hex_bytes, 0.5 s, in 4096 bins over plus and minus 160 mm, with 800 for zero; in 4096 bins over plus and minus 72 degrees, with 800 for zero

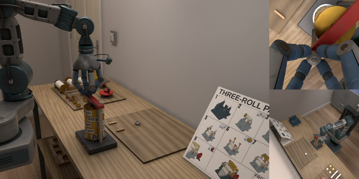R -188 350 990, 0 100 0, -89 0 -45, 20, tips 0 -19 157, 19 0 157, 0 19 158, -20 0 158. Base. Camera 562, 0 33 94, 100 -1 0

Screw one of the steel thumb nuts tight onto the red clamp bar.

7FF8007EF80080023CC198007588188D180082F8008E482873E800826800800800
